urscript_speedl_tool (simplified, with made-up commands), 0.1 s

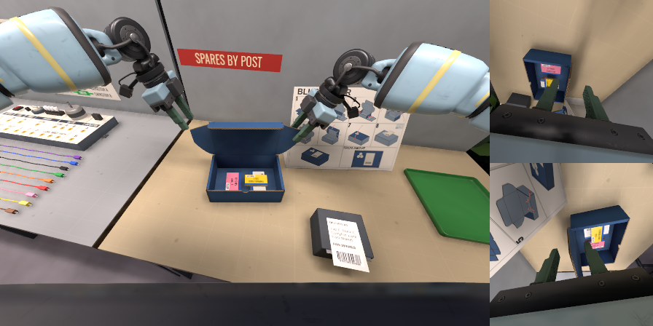R 163 321 420, -41 91 7, 0 7 -100, 45. L -176 280 426, 34 94 3, 6 -5 100, 45. Base. Head 0 48. Camera 509, 0 74 67, 100 0 0

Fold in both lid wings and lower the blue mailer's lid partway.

right: speedl(in_tool([0.009, 0.001, -0.003, 0.01, 0.06, 0.02]), a=5)
right: rq_move(151)
left: speedl(in_tool([0.002, 0.001, 0.136, 0.00, 0.00, 0.00]), a=5)
left: rq_move(151)
set_base([0.000, 0.000, 0.00])
set_head([0.00, 0.00])
